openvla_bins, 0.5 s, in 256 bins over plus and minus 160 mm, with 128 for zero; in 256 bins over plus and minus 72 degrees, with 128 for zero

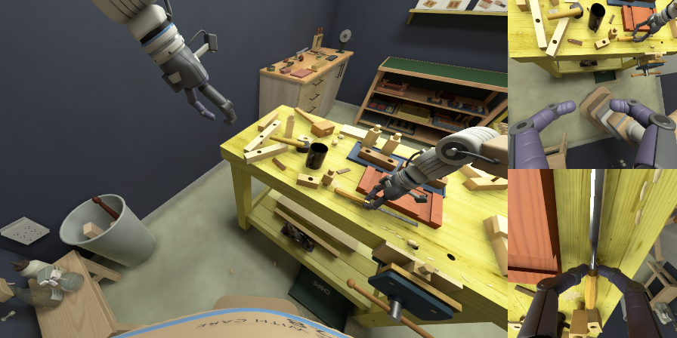R 410 120 614, -21 57 79, -55 60 -58, 10, tips 0 -13 145, 0 14 146. L -74 -107 383, 41 54 74, 70 33 -63, 46, tips 0 32 130, 0 -31 131. Base. Head 4 46. Camera 1454, 0 -69 -72

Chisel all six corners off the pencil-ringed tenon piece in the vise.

96 100 56 130 126 129 0 128 125 130 128 133 132 128 128 128 128 128 128 92 128 128 128 128 128 128 128 128 128 128 128
